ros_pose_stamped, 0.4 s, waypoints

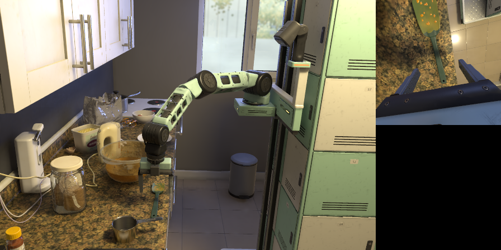R 678 398 978, 0 0 -100, -100 -1 0, 96. Camera 583 1480 1592, -2 -95 -31, -100 1 3
pose: {position: {x: 0.6783, y: 0.3984, z: 0.9777}, orientation: {x: 0.709, y: -0.705, z: 0.002, w: 0.001}}
gripper: {position: 0.0963}

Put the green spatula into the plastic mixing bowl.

pose: {position: {x: 0.6788, y: 0.3986, z: 0.9622}, orientation: {x: 0.706, y: -0.708, z: 0.001, w: 0.001}}
gripper: {position: 0.0563}
